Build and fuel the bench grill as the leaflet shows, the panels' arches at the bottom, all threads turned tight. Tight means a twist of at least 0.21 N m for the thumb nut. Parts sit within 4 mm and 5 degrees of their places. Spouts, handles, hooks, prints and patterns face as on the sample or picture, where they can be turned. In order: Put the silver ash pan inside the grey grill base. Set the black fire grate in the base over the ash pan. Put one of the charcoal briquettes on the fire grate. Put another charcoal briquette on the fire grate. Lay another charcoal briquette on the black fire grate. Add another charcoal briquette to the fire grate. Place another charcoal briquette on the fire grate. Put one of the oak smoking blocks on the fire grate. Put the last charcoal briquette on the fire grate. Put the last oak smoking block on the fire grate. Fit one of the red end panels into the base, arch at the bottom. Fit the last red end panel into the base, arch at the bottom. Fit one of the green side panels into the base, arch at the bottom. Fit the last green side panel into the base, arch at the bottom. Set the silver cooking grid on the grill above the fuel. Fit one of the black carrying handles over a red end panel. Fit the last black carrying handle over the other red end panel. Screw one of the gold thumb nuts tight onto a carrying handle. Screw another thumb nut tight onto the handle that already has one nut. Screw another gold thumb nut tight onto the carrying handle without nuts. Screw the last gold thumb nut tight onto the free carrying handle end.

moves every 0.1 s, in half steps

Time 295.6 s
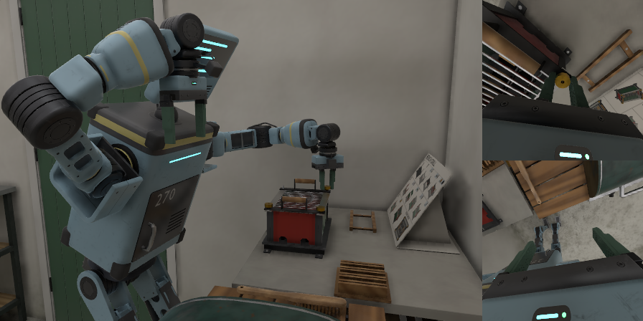C510 R470527459500600499458500409110e416510418 L582597615501600500598499519027e521551663

L500498500500604500500
L500498500500604500500
L500498500500606500500
L500498500500606500500
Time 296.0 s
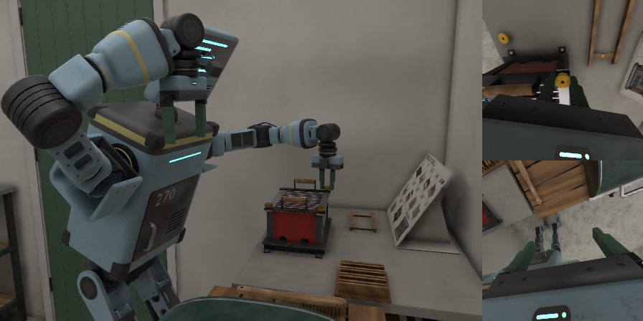C510 R470527459500600499458500409110e416510418 L582597615501600500578499437027e521550663

L500498500500606500500
L500498500500606500500e500494500
L500498500500606500500
L500498500500604500500
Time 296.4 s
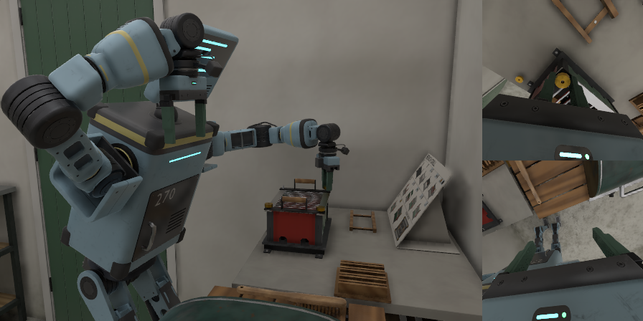C510 R470527459500600499458500409110e415509418 L582597615500600500511500401027e521550663

L500498500500604500500
L500498500500604500500
L500498500500604500500
L500498500500604500500e500494500
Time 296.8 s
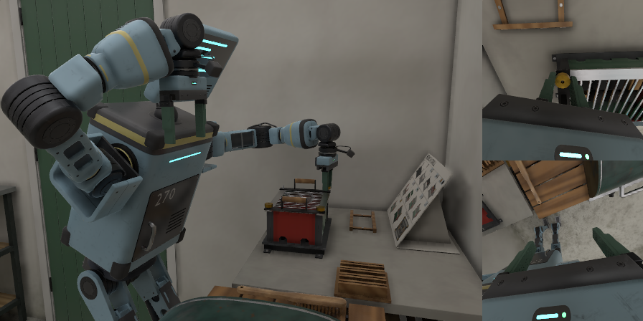C510 R470527459500600499458500409110e415509418 L582597615500600500447500415027e521551663

L500498500500606500500
L500498500500606500500
L500498500500606500500
L500498500500604500500
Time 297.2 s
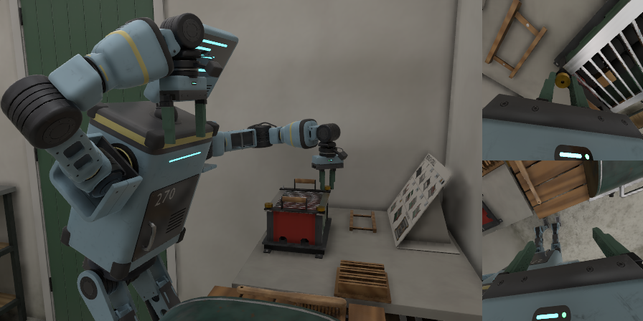C510 R470527459500600499458500409110e415509418 L582597615500600500403500477027e521550663

L500498500500604500500
L500498500500604500500e500494500
L500498500500606500500
L500498500500606500500
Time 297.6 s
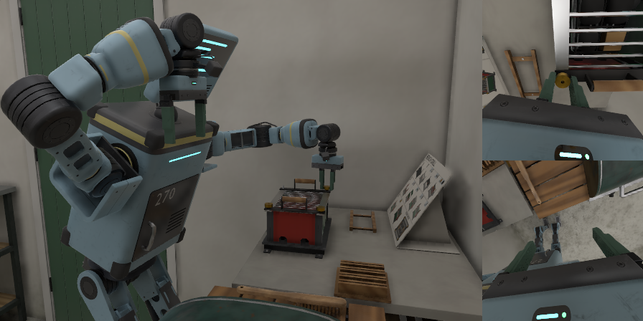C510 R470527459500600499458500409110e415509418 L582597615500600500420500560027e521550663

L500498500500604500500
L500498500500604500500
L500498500500606500500
L500498500500606500500e500494500
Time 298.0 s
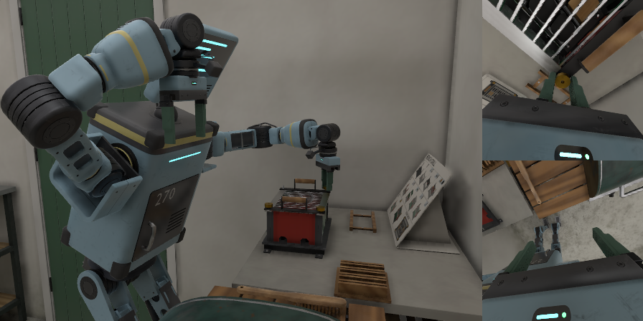C510 R470527459500600499458500409110e415509418 L582597615501600500485500599027e521551663

L500498500500602500500
L500498500500588500500
L500498500500570500500
L500498500500540500500
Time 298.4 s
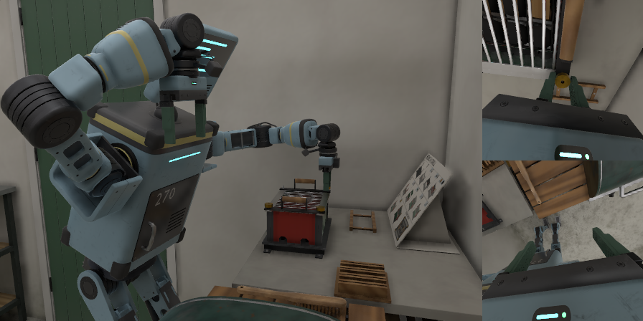C510 R470527459500600499458500409110e415509418 L582597615501600500539500592027e521550663

hold
L500498500500502500500
hold
L500498500500498500510
L500498500500484500509
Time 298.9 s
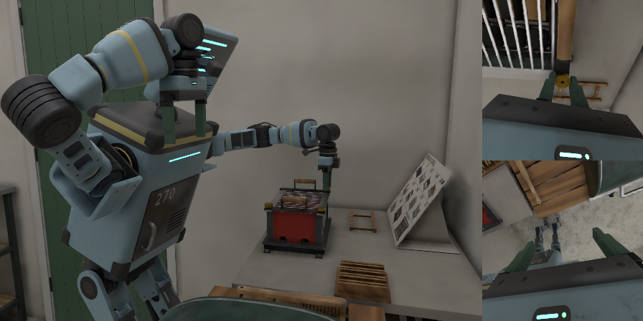C510 R470527459500600499458500409110e415509418 L582597615501600500545500589027e521550663

L500500500500466500500
L500502500500434500500
L500500500500404500500
L500500500500390500500e499494502
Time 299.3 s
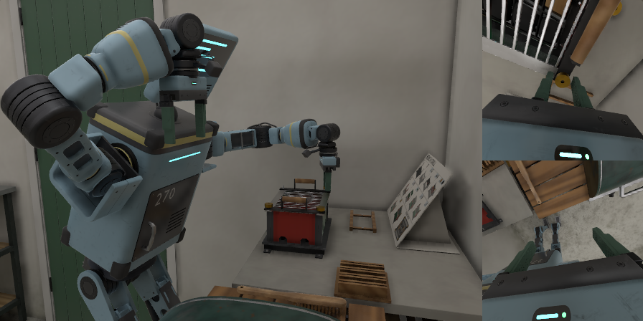C510 R470527459500600499458500409110e415509418 L582597615501600500500500600036e521551663

L500500500500388500500
L500500500500388500500
L500498500500388500500
L499500502499386502500
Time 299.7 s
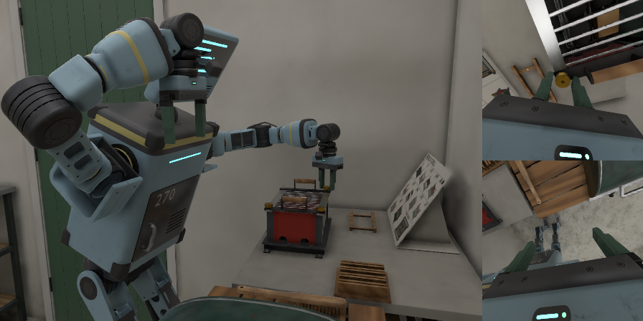C510 R470527459501600499458500409110e416510418 L582597615501600500426501567036e521550663

L500500500499386502500
L500500500500388500500e500496500
L498500499500388500500
L500500500500388500500
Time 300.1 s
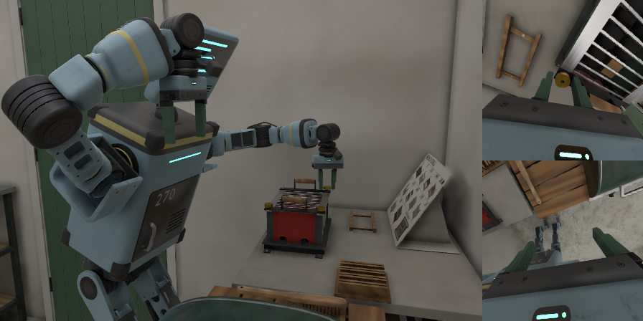C510 R470527459501600499458500409110e416510418 L582596615501600499400501491036e521550663

L500502500500388500500
L500500500500388500500
L500500500500386500500e500494500
L500500500500386500500
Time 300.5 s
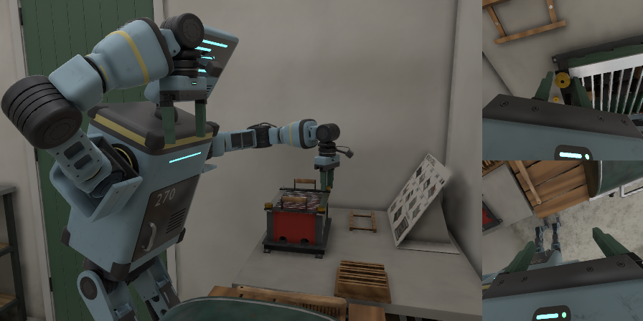C510 R470527459500600499458500409110e416510418 L582597615501600500432500427036e521550663

L500498500500386500500
L500502500499388502500
L500500500499388502500
L500500500500388500500
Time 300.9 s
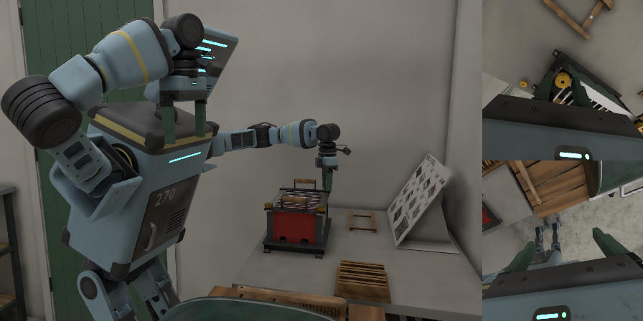C510 R470527459500600499458500409110e416510418 L582597615500600500508500400036e521550663

L500500500500388500500e500494500
L500500500500388500500
L500498500500388500500
L500502500500386500500
